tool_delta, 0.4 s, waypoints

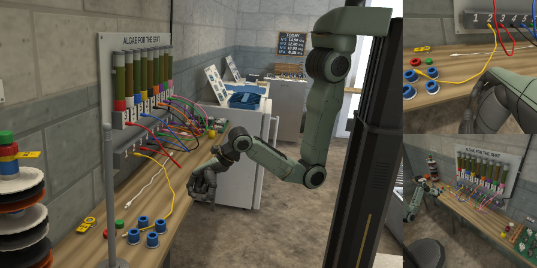R 23 573 993, -14 88 -45, -65 26 72, 18, tips 22 30 129, 23 82 130, 8 52 89, -13 49 80. Camera 1400, 2 31 95, 100 -5 0

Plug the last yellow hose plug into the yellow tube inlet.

R569563550488500466501i500500501m500500500r500499499
